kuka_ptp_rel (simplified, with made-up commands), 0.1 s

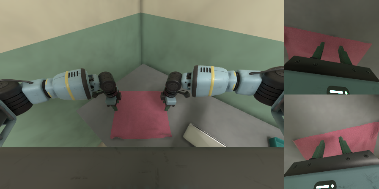R joints 106 32 -109 99 84 -70 -23, 473 -149 56, -1 0 -100, -100 -1 1, 46. L joints 97 36 -97 99 78 -78 -25, 474 163 56, 0 0 -100, 100 0 0, 46. Torso joints 461. Base. Head 0 52. Camera 155 0 572, 62 0 -78, 0 -100 0

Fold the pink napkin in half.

R: PTP_REL {A1 -1.34, A2 -0.35, A3 -0.35, A4 -1.02, A5 -0.99, A6 0.96, A7 -0.18}
L: PTP_REL {A1 -1.34, A2 -0.47, A3 -0.41, A4 -1.16, A5 -1.09, A6 1.14, A7 -0.27}
